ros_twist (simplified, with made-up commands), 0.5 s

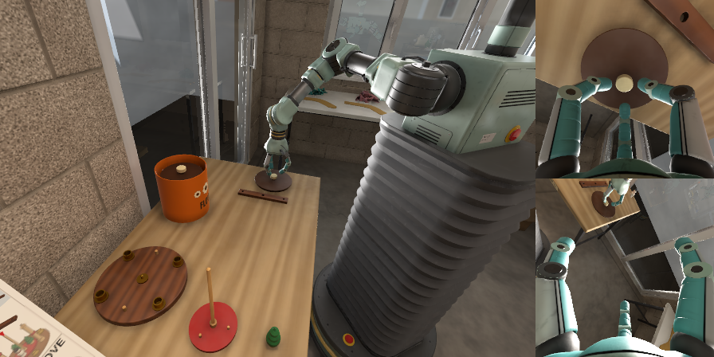R 417 -117 1102, 28 77 -57, 95 -13 29, 142, tips 0 -82 147, 71 41 147, -71 41 147. L 426 362 800, 0 0 -100, -46 89 0, 43, tips 0 30 146, 26 -15 146, -26 -15 146. Base. Camera -377 776 1366, 74 -36 -56, -39 -92 7

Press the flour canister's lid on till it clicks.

right_twist: {linear: {x: 0.000, y: 0.000, z: 0.000}, angular: {x: 0.00, y: 0.00, z: 0.00}}
right_gripper: {position: 0.142}
right_thumb: {thumb_x: 0.000, thumb_y: 0.000, thumb_z: 0.000}
right_index: {index_x: 0.000, index_y: 0.000, index_z: 0.000}
right_middle: {middle_x: 0.000, middle_y: 0.000, middle_z: 0.000}
left_twist: {linear: {x: -0.002, y: 0.001, z: -0.051}, angular: {x: 0.00, y: 0.00, z: 0.00}}
left_gripper: {position: 0.029}
left_thumb: {thumb_x: 0.000, thumb_y: -0.017, thumb_z: 0.000}
left_index: {index_x: -0.013, index_y: 0.006, index_z: 0.000}
left_middle: {middle_x: 0.013, middle_y: 0.008, middle_z: 0.000}
cmd_vel: {linear: {x: 0.000, y: 0.000}, angular: {z: 0.000}}
